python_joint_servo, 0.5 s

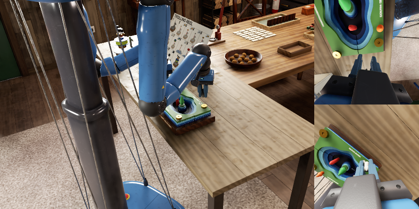R joints 1 -17 127 4 -99 -25, 360 -204 117, 18 7 -98, 41 -91 1, 15. L joints -39 -3 112 0 -109 -95, 338 8 104, 0 0 -100, -72 70 0, 28. Torso joints 777. Base. Camera -642 -820 830, 63 56 -54, 63 -78 -8
right.servo_j([0.019, -0.299, 2.214, 0.076, -1.735, -0.428])
right.gripper.move(0.015)
left.servo_j([-0.678, -0.051, 1.959, -0.002, -1.907, -1.666])
left.gripper.move(0.028)
torso.move(0.777)
base.move(0.000, 0.000, 0.000)

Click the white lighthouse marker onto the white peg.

right.servo_j([-0.023, -0.309, 2.202, 0.085, -1.718, -0.418])
right.gripper.move(0.000)
left.servo_j([-0.678, -0.052, 1.960, -0.001, -1.907, -1.666])
